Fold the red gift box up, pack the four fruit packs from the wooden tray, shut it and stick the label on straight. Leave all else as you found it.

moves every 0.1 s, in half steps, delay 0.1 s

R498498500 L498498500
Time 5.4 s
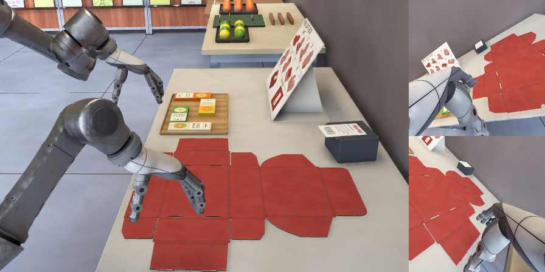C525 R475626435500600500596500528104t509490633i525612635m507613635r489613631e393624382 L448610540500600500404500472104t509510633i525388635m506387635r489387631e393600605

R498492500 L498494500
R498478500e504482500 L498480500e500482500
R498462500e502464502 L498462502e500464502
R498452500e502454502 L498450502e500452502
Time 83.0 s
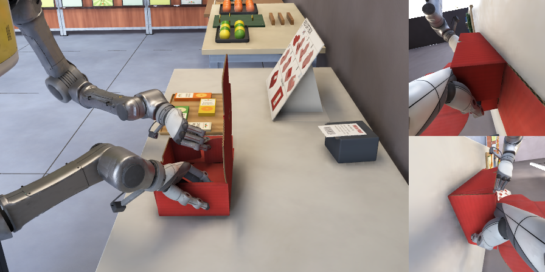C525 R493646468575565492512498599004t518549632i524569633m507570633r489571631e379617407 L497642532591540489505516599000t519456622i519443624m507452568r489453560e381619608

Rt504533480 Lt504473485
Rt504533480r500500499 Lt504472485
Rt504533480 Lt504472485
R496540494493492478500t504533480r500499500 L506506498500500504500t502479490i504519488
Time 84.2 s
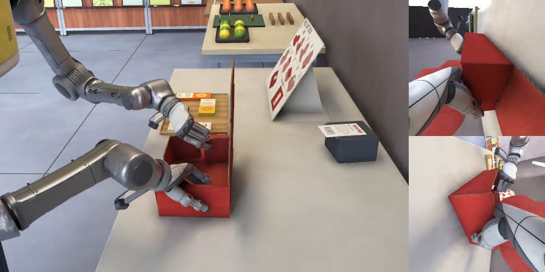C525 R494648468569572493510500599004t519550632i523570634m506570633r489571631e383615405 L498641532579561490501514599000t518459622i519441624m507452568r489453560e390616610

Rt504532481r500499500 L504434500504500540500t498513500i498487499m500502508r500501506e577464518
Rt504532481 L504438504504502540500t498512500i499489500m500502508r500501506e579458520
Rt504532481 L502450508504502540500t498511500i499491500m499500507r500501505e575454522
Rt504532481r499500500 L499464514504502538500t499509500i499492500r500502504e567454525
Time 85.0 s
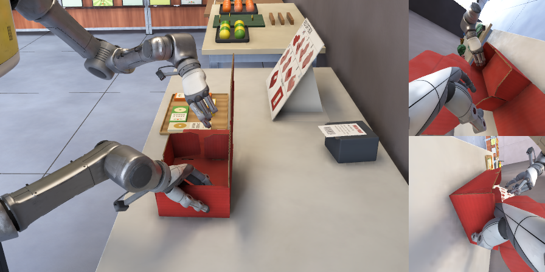C525 R494648467570571494509499600004t519552631i523572634m506571633r488572631e382615403 L496626538534594492497509600028t515480622i517419623m507453580r489457571e415600618

R495516482t504531481i499483495m500492498r500494498 L492504530504506538500
R495516482t504531482 L494504532504506538500
Rt504530482 L496510540502504532500
R497516490t504530481r501497500 L499518550501504526500
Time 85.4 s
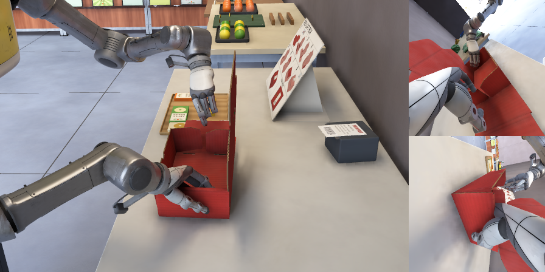C525 R493648465570571495509499600003t519553632i523573634m506571633r488569630e382613401 L494628544512599494500506600028t515479622i517419623m507453580r489457571e421593621

R498516492t504530481r501498500 L499528564499502518500
Rt504530481r500499500 L504538576499500512500
Rt504530481r500501500 L504550578498500506500
Rt504530481 L506560572498500502500
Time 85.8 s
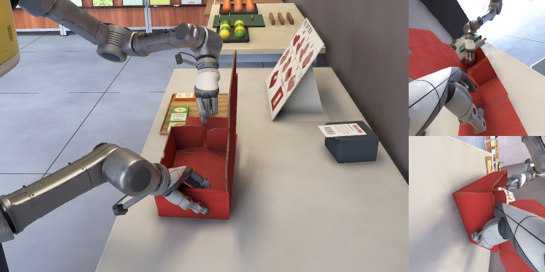C525 R493648465570571495508499600003t519553631i523573634m506571633r489570631e382613401 L494634558500600493500507600028t515479622i517419623m507453580r489457571e419590625

Rt504530481r500499500 L505574554498500500500
Rt504530481r500497499 L502580536
Rt504530481 L501556516
Rt504530481r500499500
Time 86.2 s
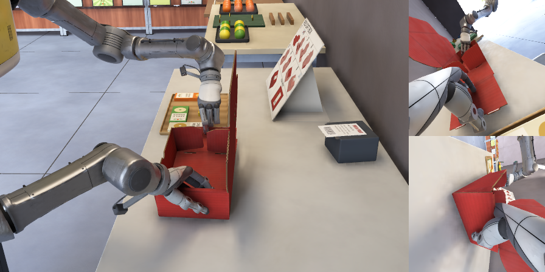C525 R493648465570571494509499600003t519553632i523573634m506571633r489570631e382614402 L495649568499600491500509600028t515479622i516419623m507453580r489457571e417593624

Rt504530481r500498500
Rt504530481
R497516490t504530481r500499500
Rt504530481r500501500
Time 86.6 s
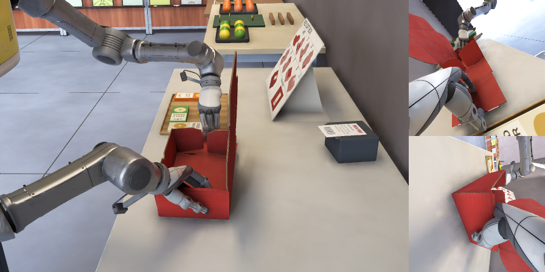C525 R493648465570571494509500600003t519553632i523573634m506572633r489570631e382614402 L495650568500600491500509600027t515479622i517419623m507453580r489457571e416593624

Rt504530481 L498500496
Rt504530481r500500499
Rt504530481r500497499
Rt504530481r500496499 Li500500501
Rt504530481r500495499
Rt504530481r500497499
R497514490t504530481r500498500
R498510492t504530481
R498508492t504530481
R498504494t504530481r500500499
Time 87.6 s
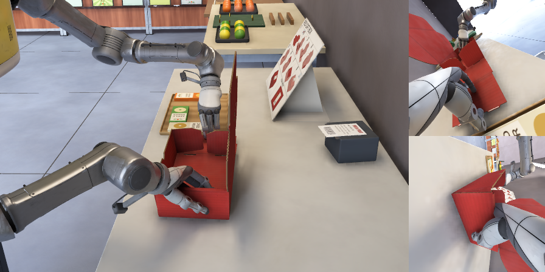C525 R493648465570572493509500600003t519553632i523573634m506571633r489570631e382614402 L495650568500600491500509600027t515479622i517419624m507453580r489457571e416593624

R498502496t504530481r500501500
Rt504531481r500498499 Li500499499
Rt504531481i499483495r500494498 L498498498
Rt504531481
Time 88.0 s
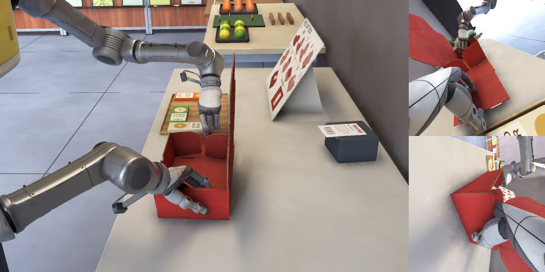C525 R493648465570571493509500600004t519552632i523572634m506572634r489571631e382614402 L495650568500600491500509600028t515479622i517419623m507453580r489457571e416593624

Rt504531481r500495499
R500502498498498498500t504531481r500496499
R500502500494498498500t504531481 L500498500
R500502502490500499500t504531481r500498499 L500500502i500501500
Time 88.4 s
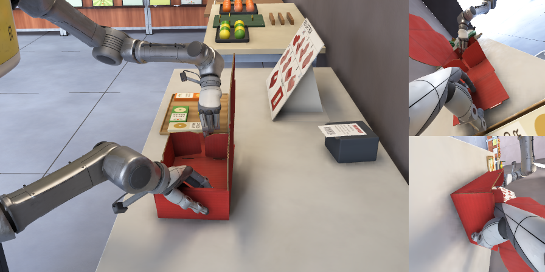C525 R493648465570571491509503600004t519552632i523572634m506571633r488570631e383614402 L495650568500600491500509600028t515479622i517418623m507453580r489457571e416593624

R500502504488500499500t504531481 L502500502
R500502502488500499500t504531481 L500498502500502500500
R500506500t504531481r500496499 L500498502
R498510498t504531481 L500498504
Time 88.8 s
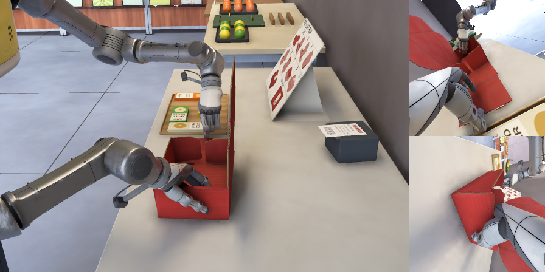C525 R493648466569571487509510599004t519552632i523572634m506571633r488570631e384614404 L495650569500600491501509600027t515479622i517419623m507453580r489457571e417593624

R498512498t504531481
R498514498t504531481r500497499
Rt504532480 L500500500
Rt504532480
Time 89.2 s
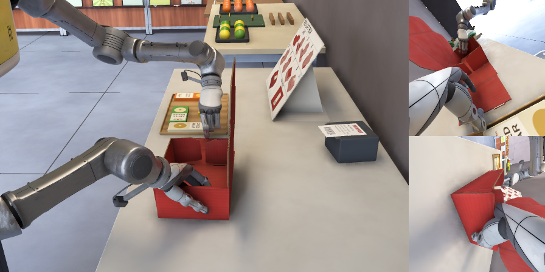C525 R493648466569571487509509599004t519552632i523572634m506571633r488570631e384614404 L495650569500600491501509600027t515479622i517419623m507453580r489457571e417593624

Rt504532480
Rt504532480 L500498498
R500514498500498498500t504532480
Rt504532480
Rt504531481 L500498500
Rt504531481
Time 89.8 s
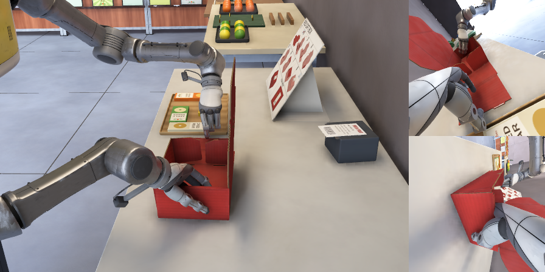C525 R493648466569571487509509599003t519552632i523572634m506571633r488570631e385614404 L495650570500600491501509600027t515479622i517419623m507453580r489457571e417593624

Rt504531481
Rt504531481
Rt504531481
Rt504531481 L500502498
Rt504531481 L500518498
Rt504531481 L500532496
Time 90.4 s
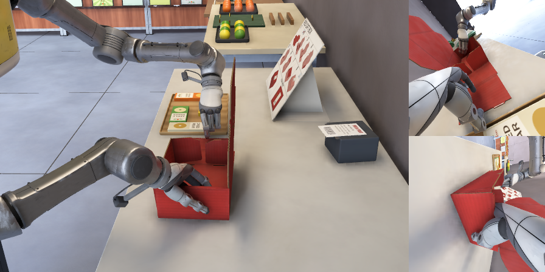C525 R493648466569571487509509599003t519552632i523572634m506571633r488570631e385614404 L496652570500600491501509600027t515479622i517419623m507453580r489457571e417593624

Rt504531481 L500530496
Rt504531481 L498518494
Rt504531481 L497518488
Rt504531481 L497514484
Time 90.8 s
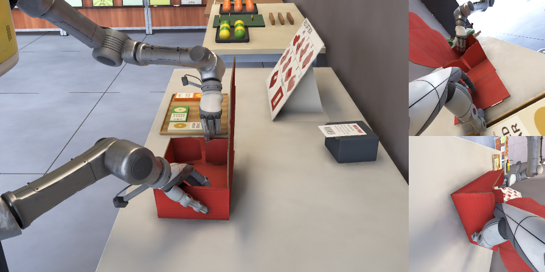C525 R493648466569571487509509599003t519552632i523572634m506571633r488570631e385614404 L496655568500600493501507600028t515480622i517419623m507453580r489457571e418594622

Rt504531481 L497508484
Rt504531481 L497506486
Rt504531481 L497498490500500500500t501495500
Rt504532481 L498490492504500500500t501493500
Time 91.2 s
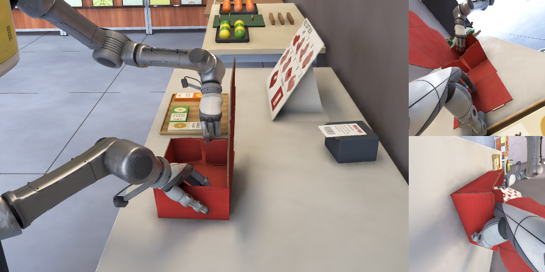C525 R493648466569571487509509599003t519552632i523571634m506571633r488570631e385614404 L495655567500600494501506600033t514485622i517419623m507453580r489457571e418595621

Rt504532481 L497476488508500500500t502491500
Rt504532481 L497464484512500499500t502490499
R498514496t504532481 L497454474514502499500t502489499
Rt504532481 L496450466514502501500t502488498
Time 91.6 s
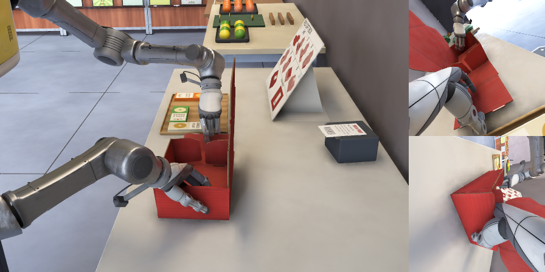C525 R493648466569571487509509599004t519551632i523571634m506571633r488570631e384614403 L495649565501600502501498600034t514486623i517419623m507453580r489457571e419593623

Rt504532481 L496450456512500501500t502487498
Rt504532481 L495454448508500500500t503485498
Rt504532481 L493460438t503484497
Rt504532481 L493468440496502500500t503483497
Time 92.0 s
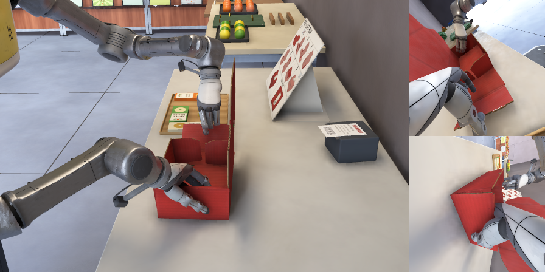C525 R493648466569571487509509599004t519551632i523571634m506571633r488570631e385614403 L494638556501600509500491600032t514484622i517419623m507453580r489457571e423590622

Rt504532481 L496474468488502503500t503482497
Rt504532481 L498482504482500501500t503485499
Rt504532481 L502498536480500501500t501497501
Rt504532481 L503514552482500501500t499508502
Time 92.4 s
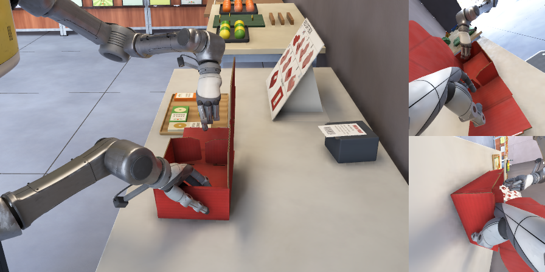C525 R493648466569571487509509599003t519552632i523571634m506571633r488570631e384614403 L494636556500600499501501600016t517468620i517419623m507453580r489457571e422590623

Rt504532481 L505524558484500501500t498511502
Rt504532481 L505526554486500501500
Rt504532481 L504516534
Rt504532481
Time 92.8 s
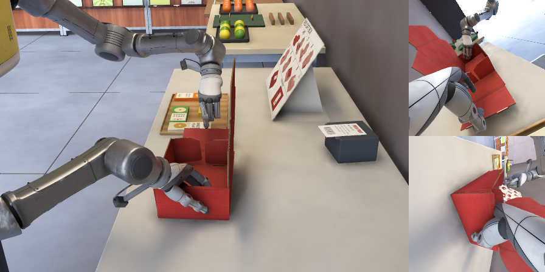C525 R493648466569571487509509599004t519551632i523571634m506571633r488570631e384614403 L495641566500599490501510599027t515479622i517419623m507453580r489457571e418591626

Rt504532481 L500498500500500500500
Rt504532481
Rt504532481
Rt504532481 L498504498498500500500
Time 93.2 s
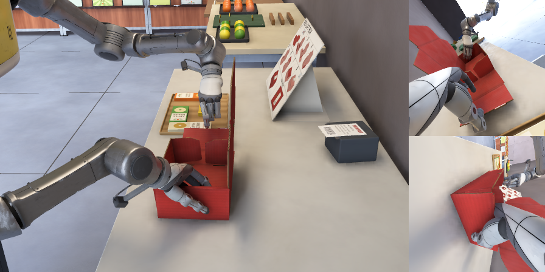C525 R493648466569571487509509599004t519551632i523571634m506571633r488570631e384614403 L495641567500599489501511599027t515479622i517419623m507453580r489457571e418591626

Rt504532481 L498528506492500498500
Rt504532481 L501550512482500499500
Rt504532481 L500554500476500499500
Rt504532481 L497540478472498499500
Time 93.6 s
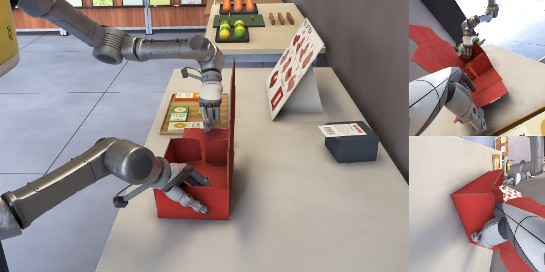C525 R493648466569571487509509599004t519551632i523571634m506571633r488570631e384614403 L495648567500598478501522598027t515479622i517419623m507453580r489457571e416594623

Rt504532481 L496516462474498499500
Rt504532481 L496496454476500501500
Rt504532481 L493482450478500501500
Rt504532481 L494474452482500501500
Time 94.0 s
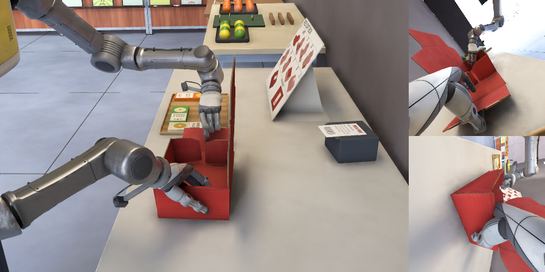C525 R493648466569571487509509599004t519551632i523571634m506571633r488570631e384614403 L495649558500592462501538592028t515481622i517419623m507453580r489457571e415599619

Rt504532481 L494456452494500500500
Rt504532481 L496438454510500499500
Rt504532481 L495428448526500499500
Rt504532481 L493430438534500498500
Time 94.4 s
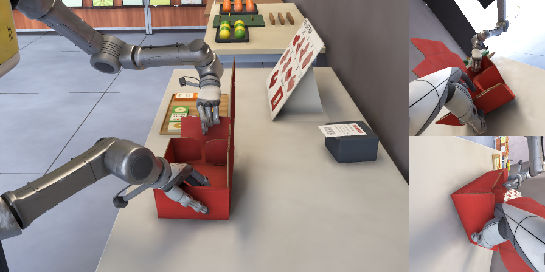C525 R493648466569571488508509599003t519551632i523571634m506571633r488570630e384614403 L494636548500595469501531595029t514482622i517419623m507453580r489457571e416597620

Rt504532481 L492438426538500500500
Rt504532481 L492448418538500500500t501496500
Rt504532481 L491462410536500500500
Rt504532481 L491476408534500500500t501494499e563490437
